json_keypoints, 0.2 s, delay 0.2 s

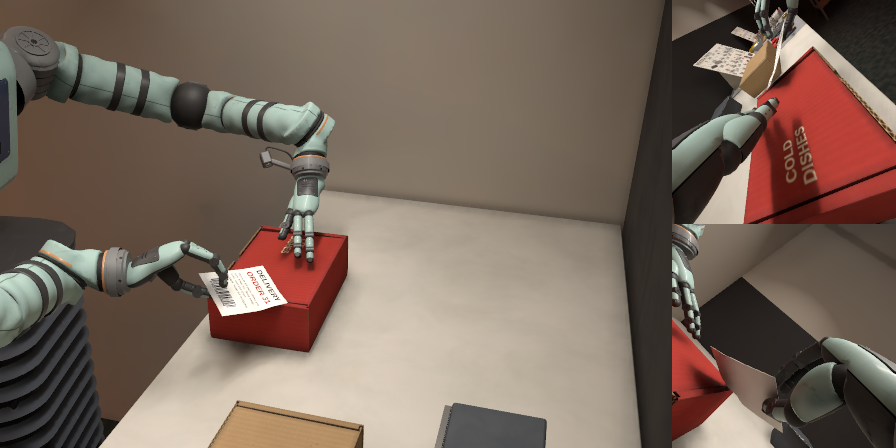R 488 -131 930, 77 13 -63, 62 11 78, 15, tips 13 25 104, 17 53 105, 4 53 106. L 581 102 872, 2 -8 -100, -13 99 -8, 25, tips 47 -87 63, 23 -122 80, 3 -129 86. Base. Camera 738 -1020 1467, -8 89 -44, 100 9 0
{"right": {"points": [395.9, -146.7, 1005.0, 476.9, -132.7, 915.8, 498.8, -128.9, 943.4], "thumb": [12.8, 25.0, 104.3], "index": [17.4, 53.2, 105.2], "middle": [3.8, 53.0, 105.6]}, "left": {"points": [579.2, 112.5, 991.9, 578.0, 124.8, 870.4, 584.1, 80.2, 874.2], "thumb": [46.5, -87.3, 62.6], "index": [22.6, -121.5, 80.5], "middle": [3.4, -128.6, 85.7]}, "base": [0.0, 0.0, 0.000]}

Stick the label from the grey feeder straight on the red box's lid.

{"right": {"points": [419.3, -204.2, 1018.4, 489.8, -188.0, 920.9, 514.8, -182.0, 946.9], "thumb": [12.8, 24.0, 104.3], "index": [17.4, 52.8, 105.3], "middle": [3.8, 53.1, 105.7]}, "left": {"points": [550.1, 118.0, 990.8, 548.6, 130.5, 869.4, 554.6, 86.2, 873.0], "thumb": [46.3, -87.1, 63.3], "index": [22.8, -120.5, 81.5], "middle": [3.4, -130.1, 84.3]}, "base": [-0.2, 0.1, 0.000]}
